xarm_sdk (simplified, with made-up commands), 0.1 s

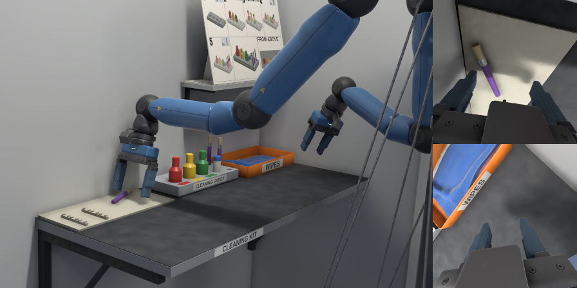R 428 -274 97, 42 0 -91, -52 -82 -24, 50. L 619 338 36, -2 29 -96, -100 -5 0, 93. Base. Camera -567 1476 517, 61 -77 -21, -78 -63 5
right.set_servo_cartesian([427.8, -273.7, 96.7, -165.0, -20.1, -37.9])
right.set_gripper_position(451)
left.set_servo_cartesian([619.3, 338.4, 36.0, 180.0, 16.8, -87.0])
left.set_gripper_position(843)
base.move(0.0, 0.0, 0.0)

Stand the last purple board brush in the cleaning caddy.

right.set_servo_cartesian([427.8, -273.6, 96.8, -165.0, -20.1, -37.9])
left.set_servo_cartesian([618.9, 336.8, 31.7, 180.0, 16.8, -87.0])
base.move(0.2, -0.1, 0.0)
